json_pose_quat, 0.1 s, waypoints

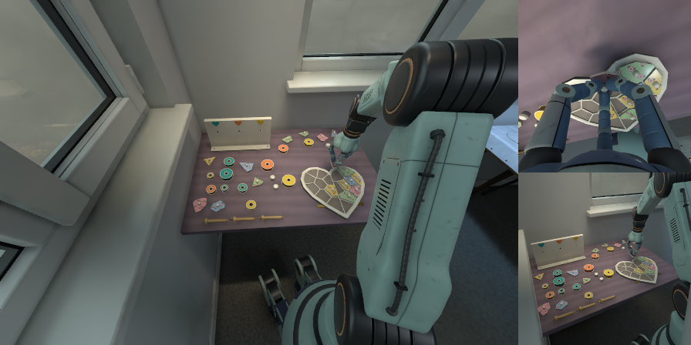R 399 -303 71, 1 -1 -100, -95 -32 -1, 7, tips 0 -12 146, 10 5 146, -11 6 146. Base. Camera 52 184 632, 57 -21 -79, -35 -94 0
{"arm": {"position": [0.399, -0.303, 0.071], "rotation": [0.000, -0.813, 0.582, -0.005], "gripper": 0.007, "thumb": [0.000, -0.012, 0.146], "index": [0.010, 0.005, 0.146], "middle": [-0.011, 0.006, 0.146]}, "base": [0.000, 0.000, 0.000]}

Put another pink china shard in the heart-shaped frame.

{"arm": {"position": [0.392, -0.261, 0.067], "rotation": [0.001, -0.741, 0.671, -0.002], "gripper": 0.000, "thumb": [0.000, -0.005, 0.143], "index": [0.001, 0.001, 0.141], "middle": [-0.001, 0.001, 0.141]}}
